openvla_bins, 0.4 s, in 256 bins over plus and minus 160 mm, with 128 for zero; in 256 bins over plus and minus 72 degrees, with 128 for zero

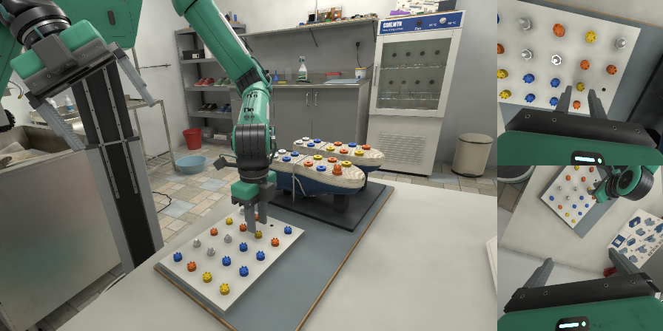R -199 -65 388, 52 82 23, 83 -56 10, 110. L 21 139 643, 7 92 38, 64 -34 69, 32. Base. Camera 439, -7 -92 -38

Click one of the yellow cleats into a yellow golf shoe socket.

128 128 128 128 128 128 255 130 140 133 128 128 128 75 128 128 128
